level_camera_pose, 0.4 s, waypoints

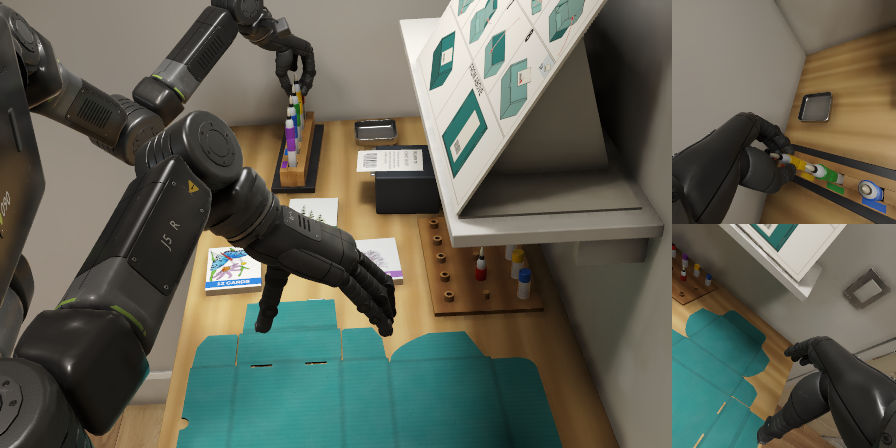R -40 545 681, 0 100 0, 100 0 9, 96, tips 15 -12 123, 21 106 124, 4 106 125, -13 107 122, -28 104 102. L -110 679 1544, -1 100 0, -75 0 -66, 9, tips 15 -35 124, 24 -59 125, 6 -58 125, -10 -43 56, -22 -42 51. Base. Camera 807, -3 54 84, 100 5 0
R490636420500600500600500509096t500500500i500500500m500500500r500500500l500500500 L473670636499600500425500434009t500500500i500500500m500500500r500500500l500500500 B500500500

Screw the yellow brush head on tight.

L472670636500600500400500510000t500492498i499505499m500504499r500499500l501501501
